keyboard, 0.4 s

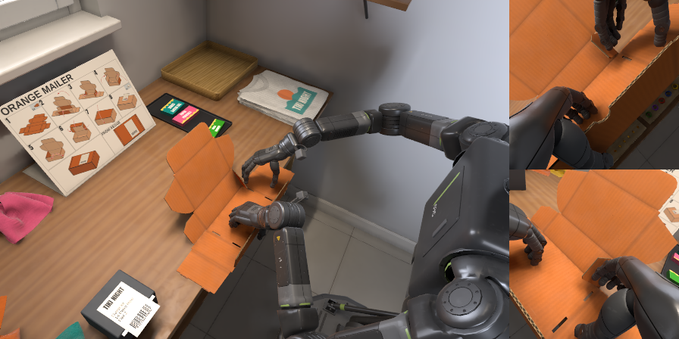R 100 809 705, -10 96 -27, -99 -7 10, 71, tips 15 4 125, 21 90 125, 4 90 125, -12 90 122, -27 91 109. L 72 840 551, -3 100 3, 73 4 -69, 63, tips 15 -6 125, 21 -84 125, 4 -84 125, -12 -81 122, -27 -83 110. Base. Camera 856, 8 73 68, 99 -10 0

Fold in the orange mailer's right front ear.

R> d47 r54 w25 i2 q5 x1 index 0 -1 0 L> z2
